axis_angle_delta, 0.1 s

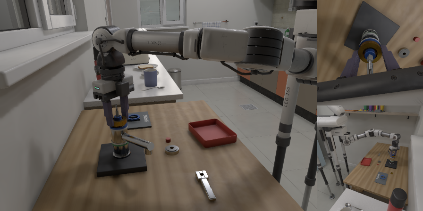R 845 -179 139, 0 0 -100, -91 -42 0, 48. Base. Camera 1010 450 413, -40 -85 -35, -89 44 -5

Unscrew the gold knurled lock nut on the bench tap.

position: 0.0 0.0 0.0; rotation: -0.02 -0.08 -1.00 0.1; gripper: 6.3
base: 0.0 0.0 0.0
